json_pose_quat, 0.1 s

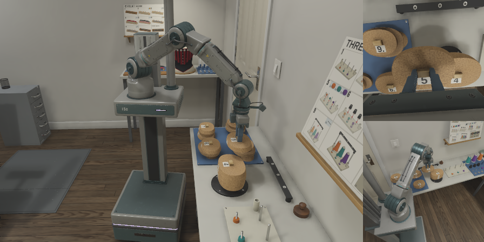R 389 525 172, 0 0 -100, 99 13 -1, 27. Base. Camera 1455 407 740, -90 -12 -42, -12 99 -2
{"arm": {"position": [0.389, 0.525, 0.172], "rotation": [0.001, -0.658, -0.753, 0.003], "gripper": 0.027}, "base": [0.000, 0.000, 0.000]}

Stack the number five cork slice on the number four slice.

{"arm": {"position": [0.439, 0.510, 0.170], "rotation": [0.000, -0.658, -0.753, 0.002], "gripper": 0.019}, "base": [0.000, 0.000, 0.001]}
